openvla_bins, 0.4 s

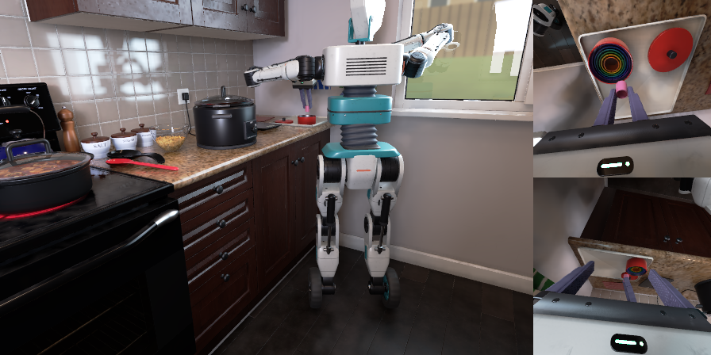R 448 -464 1852, -52 64 56, -53 27 -80, 128. L 241 -421 1959, 21 80 56, -84 -14 52, 26. Base. Camera 1226, -3 -95 -31

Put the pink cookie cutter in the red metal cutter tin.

128 128 128 128 128 128 255 121 147 99 128 128 128 45 128 128 128
